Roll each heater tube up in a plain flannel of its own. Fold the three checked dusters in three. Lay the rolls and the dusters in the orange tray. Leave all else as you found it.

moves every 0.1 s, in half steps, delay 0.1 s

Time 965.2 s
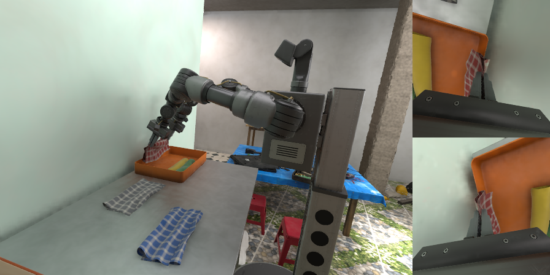C512 R444580580457589513586545474004e532499583 L430580533457589513415455526003e480499470

R482522504502500504500 L484522508502500504500
R484522503502500504500 L485522505
R488520503 L487520501
R492520502 L492520502501500502500
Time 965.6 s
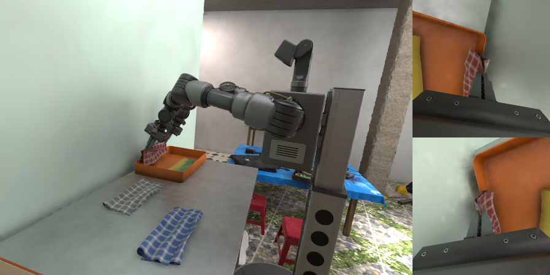C512 R441585581455589514585547475004e530503581 L427584534456589513415454526003e480503471

R498520501 L496520502
R500520500 L500520500
R501520502 L502520499
R502522499 L504520498
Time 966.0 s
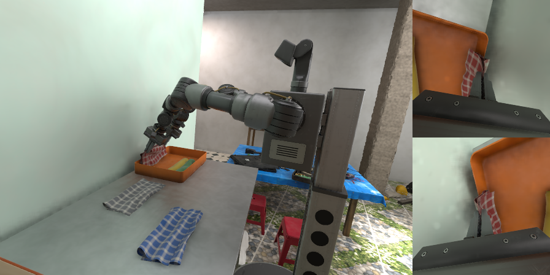C512 R440589581455588514585547475004e529507580 L426590534455588514415453526003e480507472

R505522497 L504520500
R509520496 L508522498
R514520496499500498500 L514522496499500498500
R520522495e503502505 L519522493498500496500e497504499
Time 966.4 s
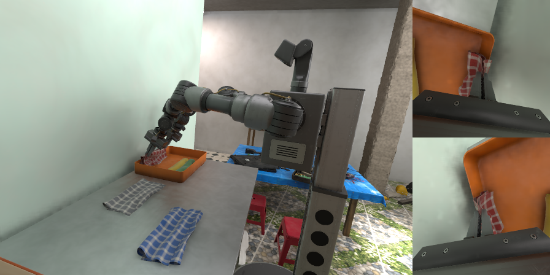C512 R442594580455588514585547475004e529509581 L427594534455588514415453526003e480509472

R522524494498500496500 L521522493498500496500e498502496
R522522494498500496500 L521522493498500496500e497504495
R519522493498502496500 L521522493500500496500
R521524493498500496500 L519522493498500496500
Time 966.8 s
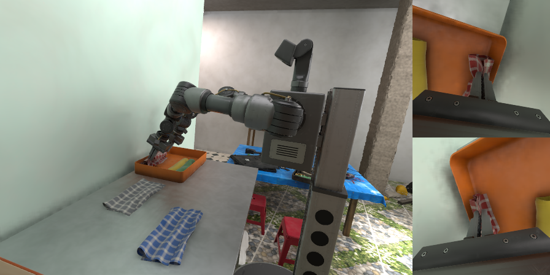C512 R446599579458590513586544474004e530510583 L432599532458590513414456526003e479511471

R521522493499500494500 L520522495497500495500
R522520494499500494500 L522522494497500495500
R520520495497500495500 L522520494500500496500
R519518493 L519518493500500496500
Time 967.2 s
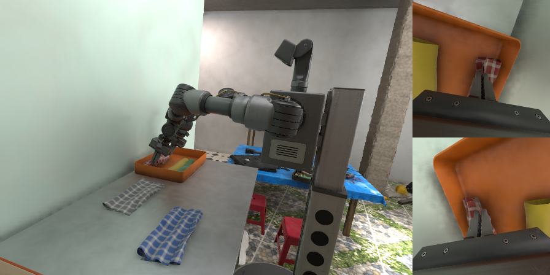C512 R450603578461591512588540474004e531511583 L436603531461591511413459526003e479512471

R519516493498500496500 L519516493498502496500
R519514493 L519514493498502496500
R519514493498500496500 L520514495
R519514493 L518514496499500498500
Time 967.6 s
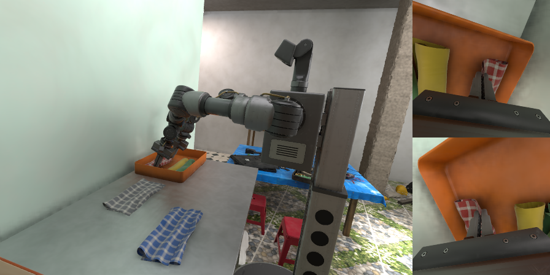C512 R455607576464593511589538473004e532513586 L441607530464593511412462527003e478514469

R515512495498500496500e504512509 L515512495498500496500
R514510496e504516509 L515510495
R511508499e503512505 L512508497
R508506498e503502505 L507506497
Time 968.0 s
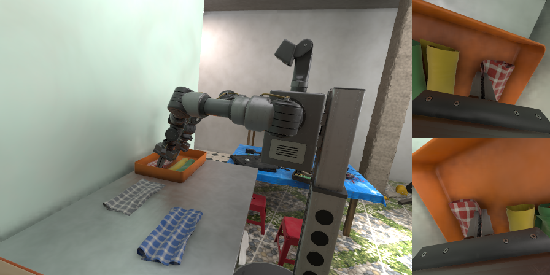C512 R458609576465593510589536473004e533515588 L444609529465593511411464527003e478515469

Re502502499
R502500499
L500500500
hold
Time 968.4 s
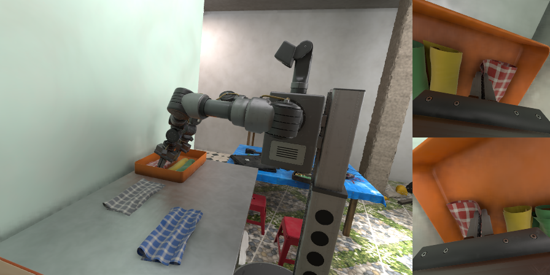C512 R458610575465593510589536473004e533515588 L444610529465593511411464528003e478516469

L500500500499500498500
L500500500
hold
R504500498 L504502498
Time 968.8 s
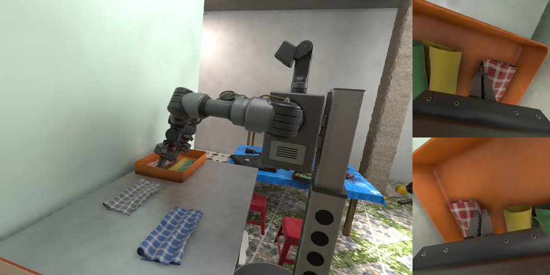C512 R458610575465593510589536473004e533515588 L444610529466593510411464528003e478516469

R505500497 L507502497
R508500498 L509500496
R510500498 L510500498e500494500
R510500498 L508500498e502492504
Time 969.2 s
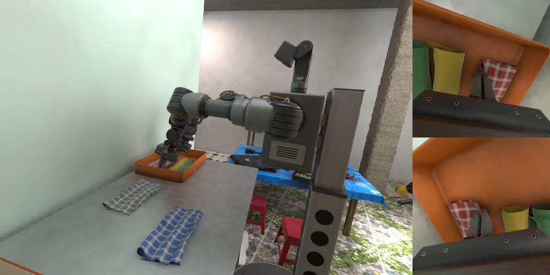C512 R460610575465593510589536473004e533515589 L446610528466593510411464527003e477515468

L506500499
R504502498
hold
hold
R500500500502500499511 L500500500500500500512
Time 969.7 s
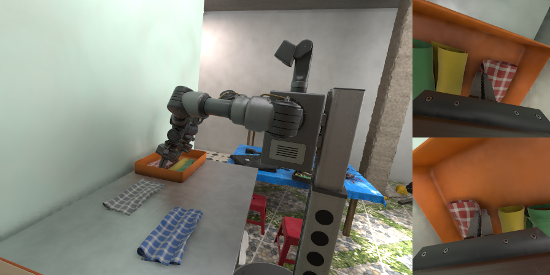C512 R461610575465593510589536473004e534515589 L446610528466593510411464528003e477514469

hold
hold
hold
hold
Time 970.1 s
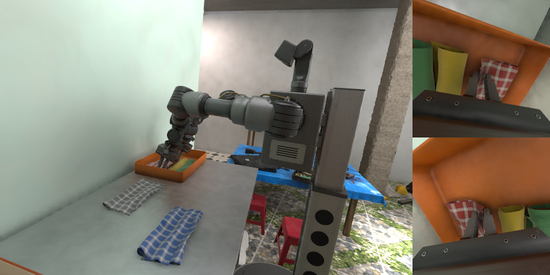C512 R460610575465593511589536473015e533515589 L446610528466593510411464528015e478514469

hold
R502496499 L502496499
R504492498 L504494498
R506488499 L505488497
R508484498 L507484497
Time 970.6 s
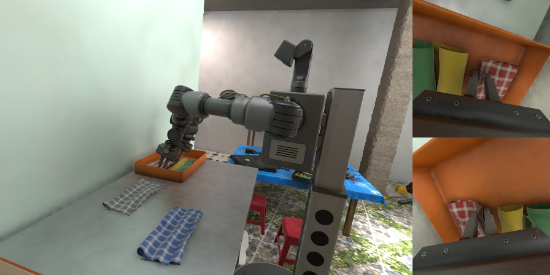C512 R461609574466593511589536473015e534513590 L447609528466593510411464528015e477514468

R507482497 L510482498
R509482496 L510482498
R510482498499500498500 L510482498
R510480498 L509480496
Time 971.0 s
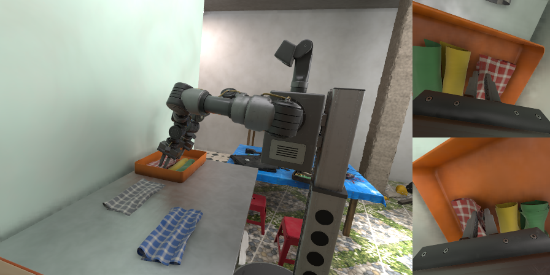C512 R463605574466593511589536473015e535510591 L449605527466593510411464528015e477511467

R510480498499500498500 L509480496499500498500
R512480497498500496500 L510478498498500496500
R511478495 L512478497500500496500
R507476497498500496500 L509476496500500496500
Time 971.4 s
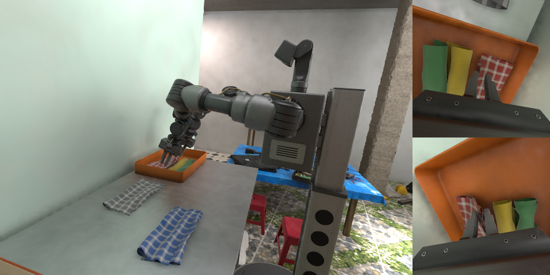C512 R465600573467594510590534473015e536507592 L451600527468594510410466528015e477507466

R507472497497500495500 L507474497497498495500
R507470497498500492500 L508470498497500493500
R506468499498500492500 L506468499497500493500
R505468497498500492500 L504468498499500494500
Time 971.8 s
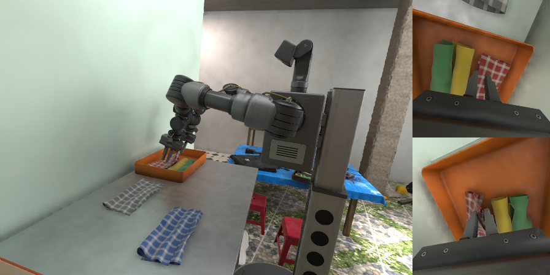C512 R467595573471595509591530472015e536504592 L452595526471595509409470528015e477504465

R504474498497500495500 L504474498499500494500
R502482499498500496500 L504482498497500495500
R502490499
hold
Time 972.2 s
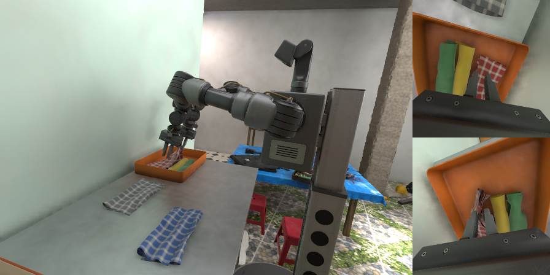C512 R467590572475597507592526472015e537500591 L453590526475597507408474528015e477501465

hold
hold
hold
R501500502
R501500502500500500494
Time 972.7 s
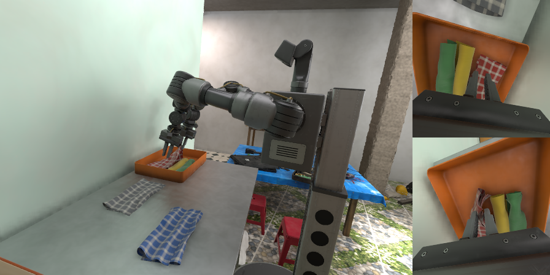C512 R467590572475597507592526472015e537500591 L453590526475597507408474528015e477501465

hold
hold
R500500500500500500497
hold
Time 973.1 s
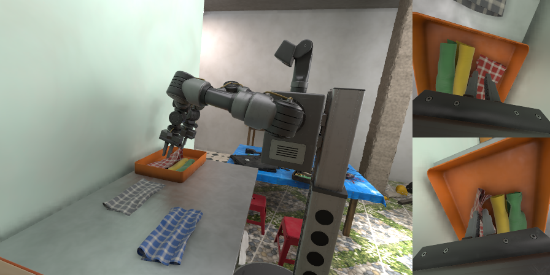C512 R467590573475597507592526472005e537500591 L453590526475597507408474528015e477501465

R500500500500500500497
hold
hold
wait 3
R496498500501500502500
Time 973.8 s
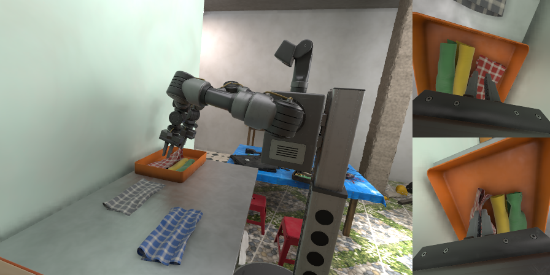C512 R467590573475597507592526472004e536500591 L453590526475597507408474528015e477501465

R490496498502500504500
R484492499503500507500
R478490499502500510500
R471490500503500512500
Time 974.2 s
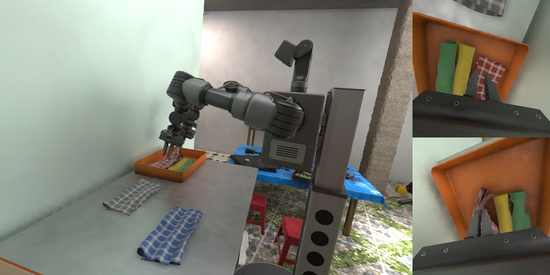C512 R464589572471595509591530473004e536500590 L453590526475597507408474528015e477501465

R469490499503500512500
R469492499503500512500
R471494500503500512500
R472496502502500510500
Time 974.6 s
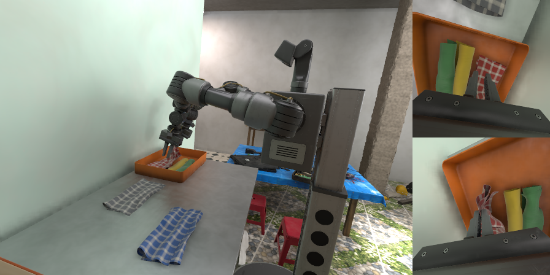C512 R457587572463592511588538473004e535501589 L453590526475597507408474528015e477501465

R470496503502500510500
R468498502502500510500
R466498503504500509500
R466498503504500509500
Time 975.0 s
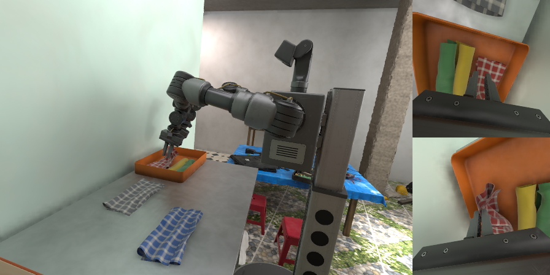C512 R451587573458590513586544474004e533503586 L453590526475597507408474528015e477501465

R464498503502500510500e491504485
R467498504502500510500
R468498502502500510500
R472500502
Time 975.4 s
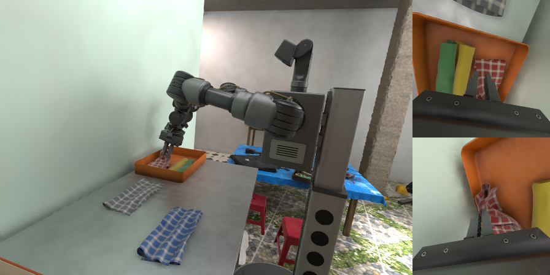C512 R444587574452586514583550475004e531504583 L453590526475597507408474528015e477501465

R477498502503500505500
R483498501503500505500
R489500501
hold
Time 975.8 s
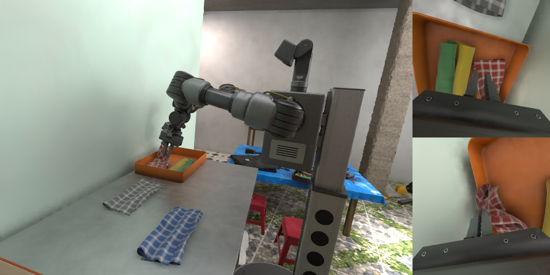C512 R440587574449585516581553476004e530506581 L453590526475597507408474528015e477501465

hold
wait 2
R498502501
R498504501
R496510502
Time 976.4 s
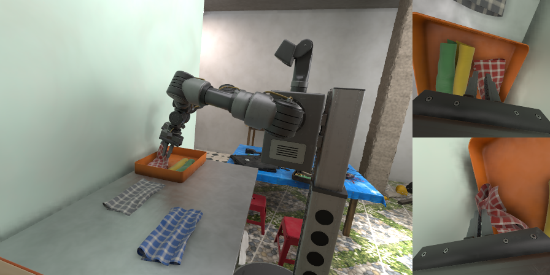C512 R439587574449585515581553476004e530506581 L453590526475597507408474528015e477501465

R495514503
R494518501
R496518500
R501518502
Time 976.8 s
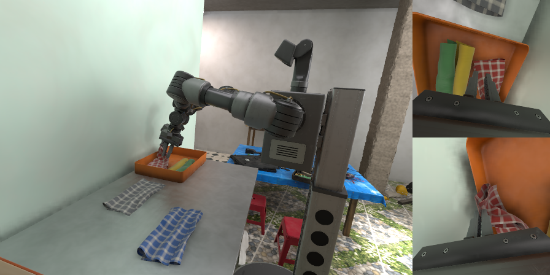C512 R438591575449585515581553476004e529509579 L453590526475597507408474528015e477501465

R505520502500500500500
R510522502498500496500
R512524503497500495500
R515524504497500495500
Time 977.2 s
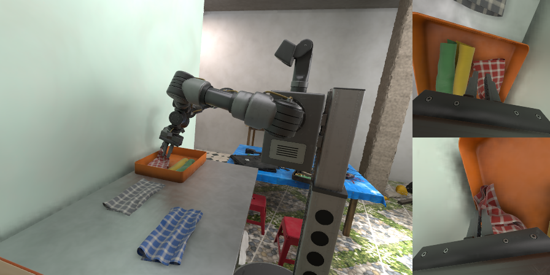C512 R440595575451586515582551475004e529512580 L453590526475597507408474528015e477501465

R517522503499500494500
R519520502499500494500
R519518502
R520516504498500496500
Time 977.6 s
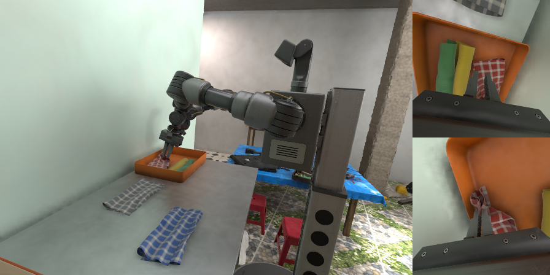C512 R444600576455588514584547475004e530514582 L453590526475597507408474528015e477501465

R522516505497500495500
R523516502497500493500
R523516502499500494500
R523514502499500494500
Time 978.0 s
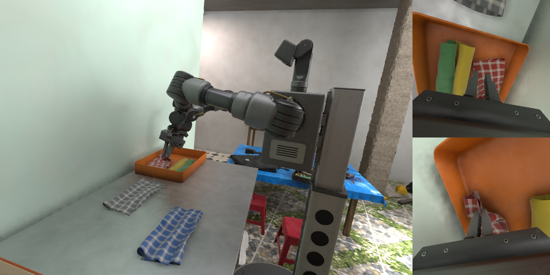C512 R448603576458590512586544474004e530515584 L453590526475597507408474528015e477501465

R523512502497500495500
R523512502497500495500e505494511
R523512502499500494500
R523512502498500492500
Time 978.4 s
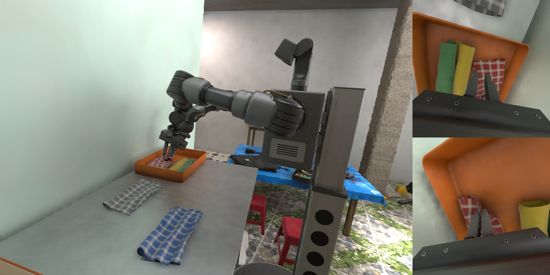C512 R453606577462592512588539474004e532514586 L453590526475597507408474528015e477500465

R526514503497500493500
R524510504497500493500
R523510502498500492500
R521510501498500492500
